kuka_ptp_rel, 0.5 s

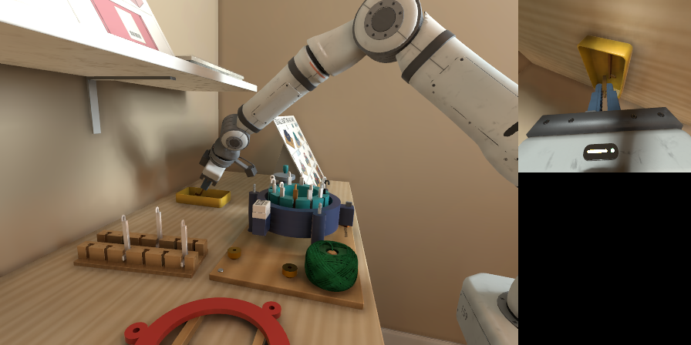R joints 11 42 85 -47 17 15, 794 -195 844, 59 -33 -73, -10 87 -48, 8. Torso joints 359. Base. Camera 362 482 1060, 36 -91 -22, -93 -37 3

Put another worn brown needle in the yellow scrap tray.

PTP_REL {A1 -1.18, A2 4.41, A3 -8.87, A4 9.73, A5 19.79, A6 -9.12}
GRIP(6.0)
